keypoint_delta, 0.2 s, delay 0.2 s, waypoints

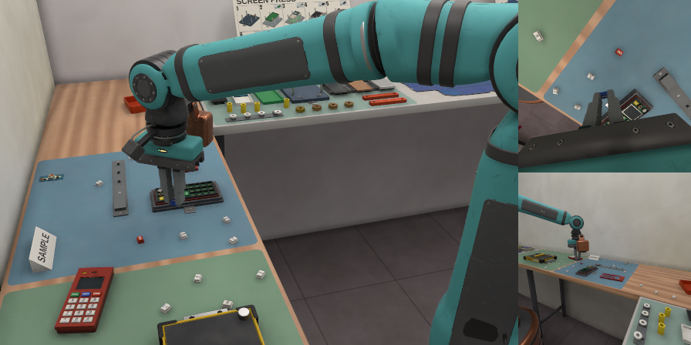R -157 481 759, 0 100 0, -95 0 31, 12. Camera 1372, 0 49 87, 100 0 0

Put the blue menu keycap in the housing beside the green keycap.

R501499540491500495508500508
